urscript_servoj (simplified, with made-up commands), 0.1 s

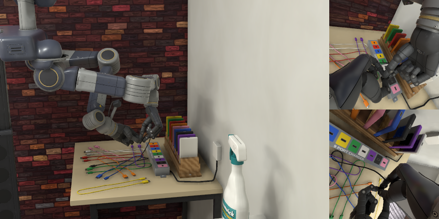R joints 16 79 -95 73 76 -101 79, 450 -94 145, -64 -4 -77, 69 -47 -55, 0, tips 15 35 125, 17 53 126, 6 44 70, -10 40 62, -21 40 56. L joints -27 85 -130 86 48 -93 -138, 442 -93 131, 72 -41 -56, -37 -91 19, 5, tips 18 -32 107, 18 -59 108, 6 -45 63, -10 -43 56, -22 -42 50. Torso joints 643. Base. Camera -71 -1752 739, 34 91 -26, 94 -35 -1
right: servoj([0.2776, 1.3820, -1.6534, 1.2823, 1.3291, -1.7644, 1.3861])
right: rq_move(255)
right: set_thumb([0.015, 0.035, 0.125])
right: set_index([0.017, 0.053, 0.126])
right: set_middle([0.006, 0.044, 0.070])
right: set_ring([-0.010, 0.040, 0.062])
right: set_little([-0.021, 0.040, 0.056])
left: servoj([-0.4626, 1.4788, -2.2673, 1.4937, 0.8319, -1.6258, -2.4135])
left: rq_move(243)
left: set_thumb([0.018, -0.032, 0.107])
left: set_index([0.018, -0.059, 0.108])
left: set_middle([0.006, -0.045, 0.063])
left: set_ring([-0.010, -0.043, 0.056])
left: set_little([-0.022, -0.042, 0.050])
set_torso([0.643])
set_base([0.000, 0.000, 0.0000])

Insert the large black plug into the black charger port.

right: servoj([0.2777, 1.3841, -1.6512, 1.2828, 1.3318, -1.7665, 1.3847])
right: set_thumb([0.017, 0.049, 0.121])
right: set_index([0.018, 0.043, 0.122])
right: set_middle([0.006, 0.044, 0.068])
right: set_ring([-0.010, 0.040, 0.060])
right: set_little([-0.021, 0.040, 0.054])
left: servoj([-0.4619, 1.4789, -2.2665, 1.5026, 0.8314, -1.6313, -2.4084])
left: rq_move(235)
left: set_thumb([0.018, -0.029, 0.107])
left: set_index([0.018, -0.061, 0.108])
left: set_ring([-0.010, -0.044, 0.055])
set_base([0.000, 0.000, 0.0001])
